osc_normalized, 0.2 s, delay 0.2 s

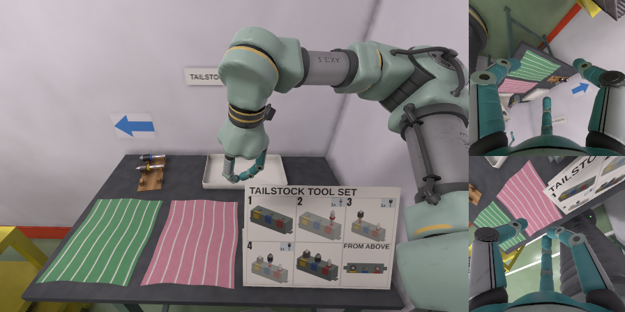R 417 -177 362, 17 -1 -99, -99 0 -17, 24, tips 0 -43 146, 7 4 147, -8 4 147. L 546 575 281, 38 -37 -85, 70 72 0, 93, tips 0 55 147, 47 -27 147, -47 -27 147. Base. Camera 105 -34 669, 74 -31 -60, -39 -92 0

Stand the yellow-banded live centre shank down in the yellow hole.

[-0.002, 0.002, 0.001, 0.000, 0.000, 0.000, 0.67, 0.000, 0.000, 0.000, 0.000, 0.000, 0.000, 0.000, 0.000, 0.000, -0.002, 0.002, 0.000, 0.000, 0.000, 0.000, -0.31, 0.000, 0.000, 0.000, 0.000, 0.000, 0.000, 0.000, 0.000, 0.000, 0.026, 0.231, -0.191]
